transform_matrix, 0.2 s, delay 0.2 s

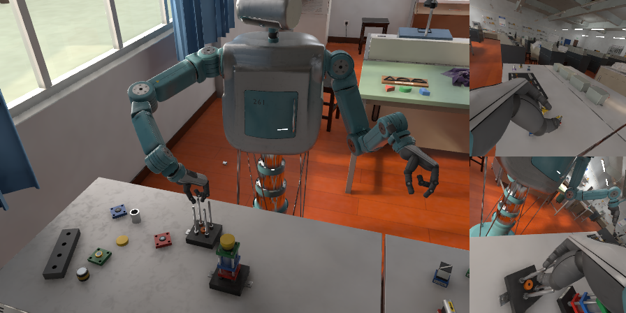R 452 -218 952, 0 -1 -100, -39 92 -1, 5, tips 15 33 124, 16 61 125, 6 44 73. L 513 447 1099, 76 -21 -62, -26 -97 0, 11, tips 15 -28 124, 15 -66 125, 6 -44 74. Base. Camera 1396 92 1770, -82 -15 -55, -16 99 -4
right matrix: -0.922 -0.386 0.001 0.452 -0.386 0.922 -0.006 -0.218 0.001 -0.006 -1.000 0.952; gripper: 0.005; thumb: 0.015 0.033 0.124; index: 0.016 0.061 0.125; middle: 0.006 0.044 0.073
left matrix: 0.594 -0.261 0.760 0.513 -0.162 -0.965 -0.205 0.447 0.788 -0.001 -0.616 1.099; gripper: 0.011; thumb: 0.015 -0.028 0.124; index: 0.015 -0.066 0.125; middle: 0.006 -0.044 0.074
base: 0.000 0.000 0.000

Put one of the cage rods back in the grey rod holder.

right matrix: -0.918 0.397 -0.002 0.452 0.397 0.918 -0.006 -0.219 -0.001 -0.006 -1.000 0.952; thumb: 0.015 0.032 0.124; index: 0.015 0.061 0.125; middle: 0.006 0.044 0.074
left matrix: 0.595 -0.261 0.760 0.513 -0.162 -0.965 -0.204 0.447 0.787 -0.001 -0.617 1.098; gripper: 0.012; middle: 0.007 -0.044 0.074
